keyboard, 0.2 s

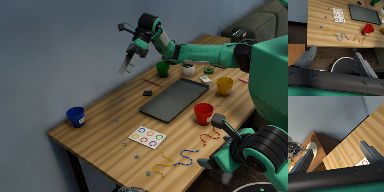R -123 466 954, -52 65 -56, -35 43 83, 110. L 132 521 536, -31 64 70, 80 -21 56, 89. Base. Camera 1680, -6 53 85, 99 11 0

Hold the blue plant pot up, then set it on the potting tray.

R> a35 f16 i2 e4 l10 L> a19 f18 w23 k4 q5 l7 x6
